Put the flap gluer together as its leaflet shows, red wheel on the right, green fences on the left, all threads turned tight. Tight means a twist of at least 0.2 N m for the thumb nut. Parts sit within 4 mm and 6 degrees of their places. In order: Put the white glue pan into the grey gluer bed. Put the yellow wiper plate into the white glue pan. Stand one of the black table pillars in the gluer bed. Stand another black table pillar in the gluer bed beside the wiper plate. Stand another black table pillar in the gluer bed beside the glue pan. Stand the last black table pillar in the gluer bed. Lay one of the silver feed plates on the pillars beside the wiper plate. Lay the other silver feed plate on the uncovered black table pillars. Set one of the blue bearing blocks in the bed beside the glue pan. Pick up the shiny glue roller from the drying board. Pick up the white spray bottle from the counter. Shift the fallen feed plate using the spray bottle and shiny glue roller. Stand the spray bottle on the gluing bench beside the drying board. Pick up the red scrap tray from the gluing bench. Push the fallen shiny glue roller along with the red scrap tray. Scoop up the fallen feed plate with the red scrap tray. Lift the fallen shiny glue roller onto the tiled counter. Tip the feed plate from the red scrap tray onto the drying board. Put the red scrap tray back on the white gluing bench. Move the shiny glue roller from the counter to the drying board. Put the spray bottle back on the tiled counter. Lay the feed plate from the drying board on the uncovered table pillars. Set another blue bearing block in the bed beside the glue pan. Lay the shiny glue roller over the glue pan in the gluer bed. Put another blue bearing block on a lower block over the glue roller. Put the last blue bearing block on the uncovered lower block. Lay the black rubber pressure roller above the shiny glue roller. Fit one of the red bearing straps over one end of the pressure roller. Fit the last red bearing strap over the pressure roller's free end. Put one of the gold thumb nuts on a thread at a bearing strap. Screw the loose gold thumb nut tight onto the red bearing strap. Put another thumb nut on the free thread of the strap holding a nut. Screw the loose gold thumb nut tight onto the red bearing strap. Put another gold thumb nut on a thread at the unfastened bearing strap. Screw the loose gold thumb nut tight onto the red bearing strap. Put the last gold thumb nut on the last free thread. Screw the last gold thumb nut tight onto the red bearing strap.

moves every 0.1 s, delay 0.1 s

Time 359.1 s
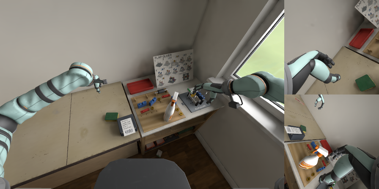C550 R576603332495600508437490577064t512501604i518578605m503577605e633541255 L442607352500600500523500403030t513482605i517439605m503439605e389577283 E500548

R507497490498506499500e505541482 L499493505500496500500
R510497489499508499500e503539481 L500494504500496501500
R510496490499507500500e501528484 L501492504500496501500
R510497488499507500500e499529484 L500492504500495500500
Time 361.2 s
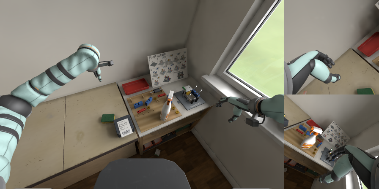C550 R592602310500600500483500599064t512501604i518578605m503577605e629584229 L442597363500600500549500413030t513482605i517439605m503439605e397570293 E500548

B502501438
B502502441
B502501449
B501501463
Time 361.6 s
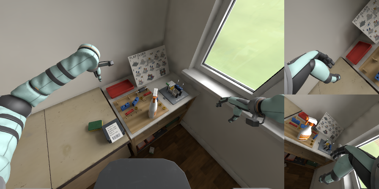C550 R592602310500600500483500599064t512501604i518578605m503577605e628584229 L442597363500600500549500413030t513482605i517439605m503439605e397570293 E500548

B501500481
hold
hold
hold
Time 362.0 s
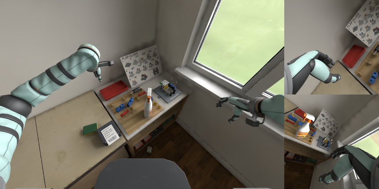C550 R592602310500600500483500599064t512501604i518578605m503577605e628584226 L442597363500600500549500413030t513482605i517439605m503439605e398570295 E500548

hold
hold
R499502499e499506501 L499502499
R499506499e497513502 L499507499e499505501
R500511499e497519503 L500512499e498508502
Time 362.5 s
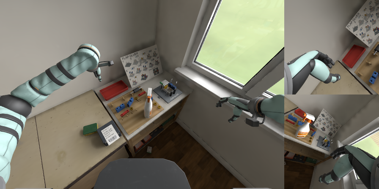C550 R592602310500600500483500599064t512501604i518578605m503577605e628585226 L442597363500600500549500413030t513482605i517439605m503439605e398571295 E500548

R500515500e498522503 L500515500e497513503
R499519500e497526503 L499519500e497518504
R499522499e496528502 L499522499e497519503
R500524499e496528500 L499525499499500500500e497520503
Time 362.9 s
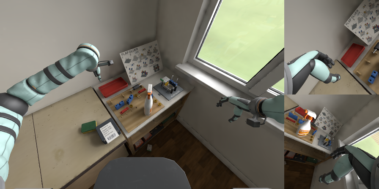C551 R592602308500600500483500599064t512501604i518578605m503577605e627587225 L442597361500600500549500413030t513482605i517439605m503439605e397569294 E500548

R500523499500500500500e497527501 L499523499e497520504
R499520499e498525503 L500520499e497519504
R499518499e499523503 L500518499e497518504
R500519499e498523502 L499519499e497518504
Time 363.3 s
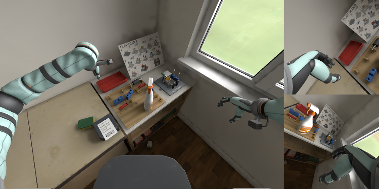C553 R592602304500600500483500599064t512501604i518578605m503577605e625589221 L442598357500600499549499413030t513482605i517439605m503439605e395567291 E500548

R500520498499500500500e498524502 L500520499e497519504
R499518499e499523503 L500518499e497518505
R499519499e498523502 L499518499e496517505
R500518499e500519500 L499519499e496517505
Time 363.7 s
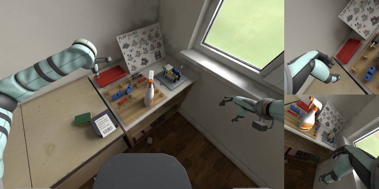C555 R592601299500600499483501599064t512501604i518578605m503577605e624589217 L442597352500600499549499413030t513482605i517439605m503439605e394565289 E500548

R501517499e506508498 L499518499e497517506
R500520499e510501496 L500518499e497517506
R499524500499500500500e509503499 L500519499e497518506
R499527501498500500500e505511503 L499519499e496518506
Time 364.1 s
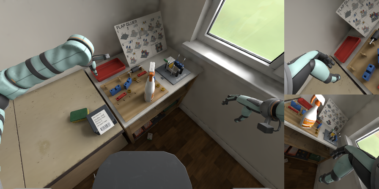C557 R592600294500600499483501599064t512501604i518578605m503577605e626583210 L442595347500600499550499413030t513482605i517439605m503439605e392562285 E500548

R499528502497500500500e502517506 L499520499e496517507
R499528502497500500500e501520507 L500518499e496516507
R500530502497500500500e500521506 L500519499e496516507
R500531502496500500500e500522506 L500519499e496516507
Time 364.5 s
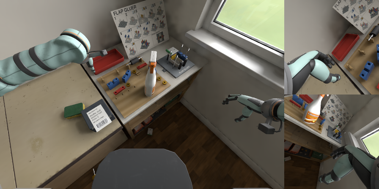C560 R592601289500600495483505598064t512501604i518578605m503577605e628578205 L442593341500600499550499413030t513482605i517439605m503439605e390558282 E500548

R500529501496500500500e500521507 L500517499e497515507
R500527501497500500500e501519506 L499515499e496513507
R499529501497500500500e501520507 L500516498e496513507
R499529501497500500500e501521507 L500515498e496512508
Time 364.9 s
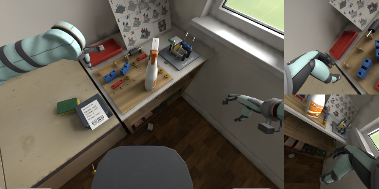C563 R592604283500599489483511598064t512501604i518578605m503577605e628576201 L442590334500600499550499413030t513482605i517439605m503439605e388552278 E500548

R500523501497500500500e502520508 L499511499e496509508
R500516500498500500500e502515507 L499507499500500500500e497505506
R500507499499500500500e501508504 L500501498501500500500e499499503
R500501498 L500497497e500497500
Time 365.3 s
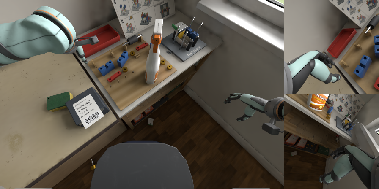C567 R592602277500599484483515597064t512501604i518578605m503577605e628572196 L442583327500600499550499413030t513482605i517439605m503439605e386543274 E500548

Le501499500
hold
hold
hold
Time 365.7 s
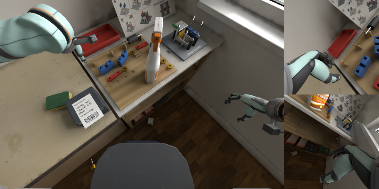C567 R592603277500599485483515597064t512501604i518578605m503577605e628572197 L442582327500600500550500413030t513482605i517439605m503439605e386542275 E500548

L500502506
L501503514500499500500
L502505523500498500500
L503507531500497500500
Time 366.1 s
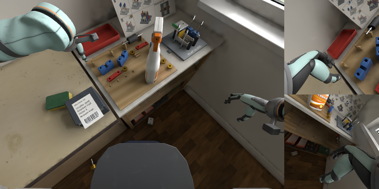C567 R592603277500599484483515597064t512501604i518578605m503577605e628572197 L442583330500600500550500413030t513482605i517439605m503439605e387543276 E500548

L503508536500497500500
L502508538501497500500
L503508538501497500500
L503508538501496500500
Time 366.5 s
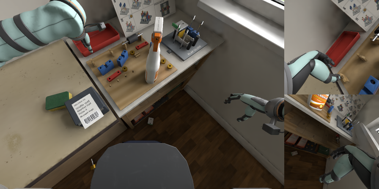C567 R592603277500599484483515597064t512501604i518578605m503577605e628572196 L443587346500600499554499416030t513482605i517439605m503439605e395548283 E500548

L503508539501496500500
L503509539501497500500
L502512536502497500500
L502516532502497500500
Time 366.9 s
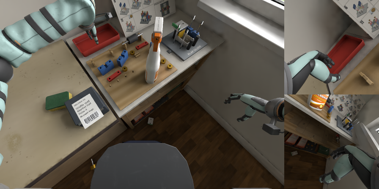C567 R592603277500599484483515597064t512501604i518578605m503577605e628572196 L445591363500600498559499419030t513482605i517439605m503439605e407552290 E500548

L501520521
L501522510
L500520503
L500517499
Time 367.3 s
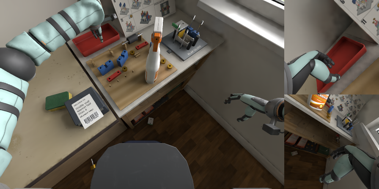C567 R592603277500599484483515597064t512501604i518578605m503577605e628572196 L446600373500600499561499421030t513482605i517439605m503439605e416556293 E500548

L499515498
L499514499
L499513499
L500511499
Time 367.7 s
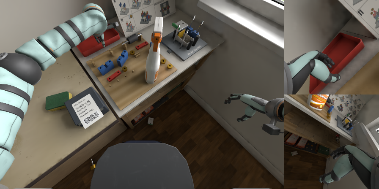C567 R592603277500599484483515597064t512501604i518578605m503577605e628572196 L446607374500600500561500421030t513482605i517439605m503439605e417560293 E500548

hold
L499501498
hold
hold
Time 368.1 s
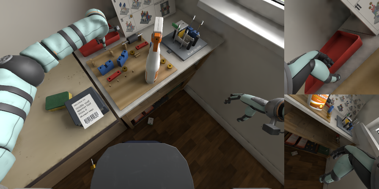C567 R592603277500599484483515597064t512501604i518578605m503577605e628572196 L446611374500600500561500421030t513482605i517439605m503439605e417561293 E500548

Lt500496499i500502500m500502500
Lt500494499i500504500m500504500
Lm500504500
Lt500496500i500504500m500504500
Lt500497500i500504500m500505500
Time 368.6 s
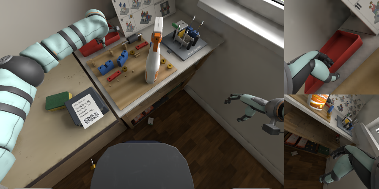C567 R592603277500599484483515597064t512501604i518578605m503577605e628572196 L446611374500600500561500421022t513477604i517442605m503443605e417561292 E500548

Li500504500
Lt500497500i500504500m500505500
Lt500497500i500504500m500505500
Lt500497500i500504500m500505500
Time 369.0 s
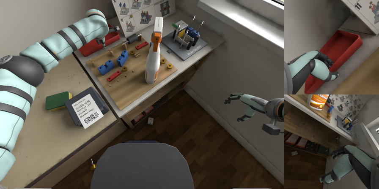C567 R592603277500599484483515597064t512501604i518578605m503577605e628572196 L446611374500600500561500421015t513474604i517447605m503448605e417561293 E500548

Lt500497500i500504500m500505500
Lt500497500i500504500m500505500
L500498499t500496500i500505500m500499500
Lt500496500i500505500m500498500
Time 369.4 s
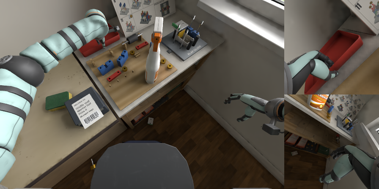C567 R592603277500599484483516597064t512501604i518578605m503577605e628572196 L446611374500600500561500421006t513471604i517451605m503453605e417561292 E500548

Lt500496500i500505500
Lt500496500
Lt500499499i500502499m500501499
Lt500495498i500505498m500503499
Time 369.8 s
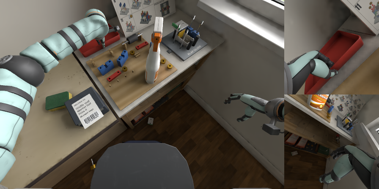C567 R592603277500599484483515597064t512501604i518578605m503577605e628572196 L446611374500600500561500421002t513468605i517455606m503451605e417561293 E500548

L499499499t501491496i500507496m500504498
Lt501490496
Li499507497m500502499
hold
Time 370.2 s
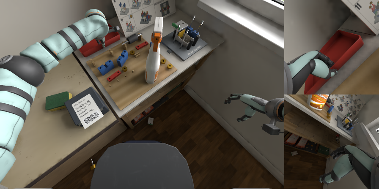C567 R592603277500599484483516597064t512501604i518578605m503577605e628572196 L446611374500600500561500421000t513466604i518455605m503454604e417561293 E500548

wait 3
L499496499
L499494499
L500494499
L500494499
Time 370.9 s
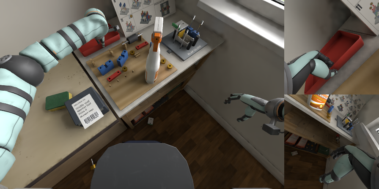C567 R592603277500599484483516597064t512501604i518578605m503577605e628572196 L446610374500600500561500421000t513466604i517455605m503454604e417561293 E500548

L500493498
L499493498
hold
hold
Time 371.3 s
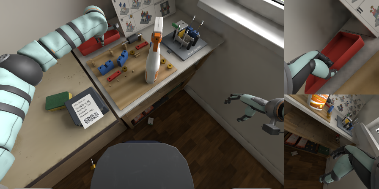C567 R592603277500599484483516597064t512501604i518578605m503577605e628572196 L446608374500600500561500421000t513466603i517455605m503454604e417560293 E500548

L500498499
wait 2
Lt501489496i500509496m501503499
Lt502481491i499515493m501506497
L499494499t503475488i498519491m501508496
L499490499t503475487
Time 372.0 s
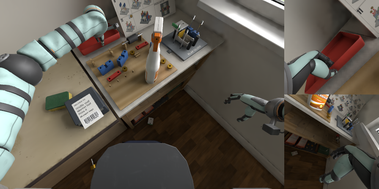C567 R592603277500599484483516597064t512501604i518578605m503577605e628572196 L446608374500600500561500421000t513466603i518456605m504455604e417560293 E500548

L500485499
L500481498i498519490
L499479498m499508496
L499478499
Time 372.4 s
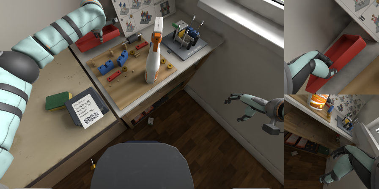C567 R592603277500599484483516597064t512501604i518578605m503577605e628572196 L446601373500600500561500421000t513465603i518456605m505454604e416558293 E500548

L499478499
L499477499
L500477499e501488503
L500477499m502509495e501487503
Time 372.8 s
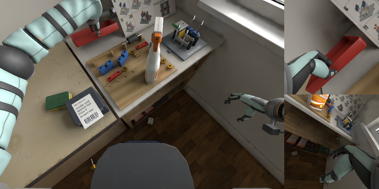C567 R592603277500599484483516597064t512501604i518578605m503577605e628572196 L446592374500600500561500421000t512465603i517456605m502454605e416554294 E500548

L499477498
L499477498t505477488
L499479499
L499481499
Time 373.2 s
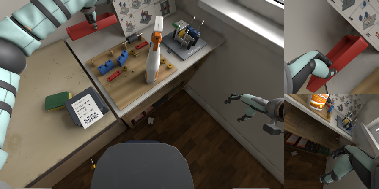C567 R592602277500599484483516597064t512501604i518578605m503577605e628572196 L446583373500600500561500421000t512465603i517456605m504454605e415548294 E500548

L500485499
L499489499
L499494499
L499497498
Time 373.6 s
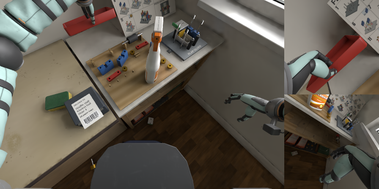C567 R592603277500599484483516597064t512501604i518578605m503577605e628572196 L446578374500600500561500421000t512465603i517456605m504454605e416546295 E500548

hold
Lm500510494
hold
hold
L498497495
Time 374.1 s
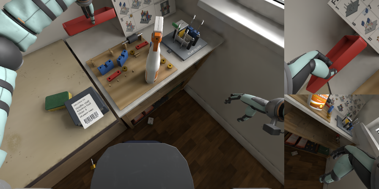C567 R592603277500599484483516597064t512501604i518578605m503577605e628572196 L446578373500600500561500421000t513465603i517456605m504454604e415545295 E500548

L495496491501501500500
R499498499 L492495487501502500500
L490494484500503500500
L488493480500504500500
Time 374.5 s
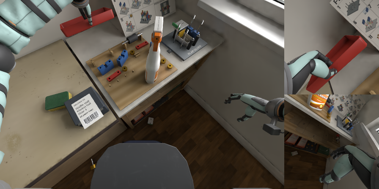C567 R592602277500599484483516597064t512501604i518578605m503577605e628572196 L443577369500600500559500419000t513465603i517456605m504454604e411546293 E500548

L486492477500504500500t505478489
L485492475500504500500
L484492474500505500500
L485492474499505500500
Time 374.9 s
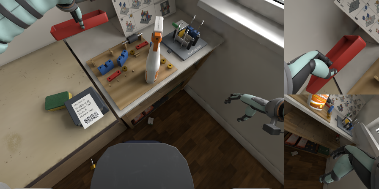C567 R592602277500599484483516597064t512501604i518578605m503577605e628572196 L437574360500600501554501416000t513465603i517456605m504454604e400545287 E500548

L486492473499505500500
L488493472500507500500
L490494471500508500500
L494494470500510500500
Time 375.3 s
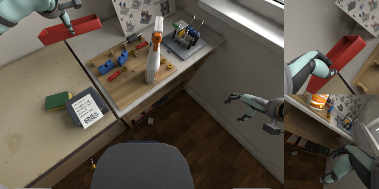C567 R592602277500599484483516597064t512501604i518578605m503577605e628572196 L432572348500600501545501411000t513465603i517456605m504454604e389543278 E500548

L498496470500511500500
L500497471499512500500
L502497472499512500500
L503498476500510500500
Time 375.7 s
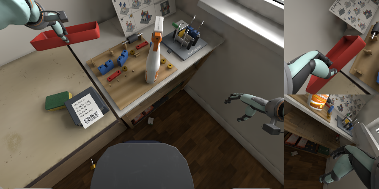C567 R592602277500599484483516597064t512501604i518578605m503577605e628572196 L431571335500600500530500404000t513465603i517456605m504454604e380540267 E500548

L502498481500508500500
L501498486500506500500
L501498490500505499500
L501498495
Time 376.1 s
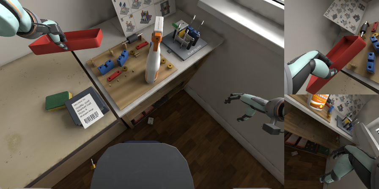C567 R592603277500599484483516597064t512501604i518578605m503577605e628572197 L432571328500600501518501402000t513465603i517456605m504454604e376538261 E500548

hold
L500498499m500511493
hold
R500498499 L500497499
